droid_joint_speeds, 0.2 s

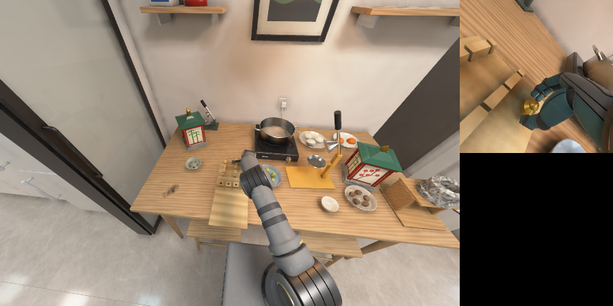R joints -29 72 -27 63 36 15 -4, 661 138 32, 0 0 -100, 100 0 0, 37, tips 13 15 104, 20 64 105, 5 65 105. Torso joints 565. Base. Head 6 46. Camera 21 167 788, 69 7 -72, 10 -100 0

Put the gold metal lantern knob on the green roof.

[0.02, 0.05, 0.02, -0.04, 0.00, -0.02, 0.00, 0.54, 0.000, 0.000, 0.000, 0.000, 0.000, 0.000, 0.000, 0.000, 0.000, 0.000, 0.000, 0.000, 0.00, 0.00, 0.00]
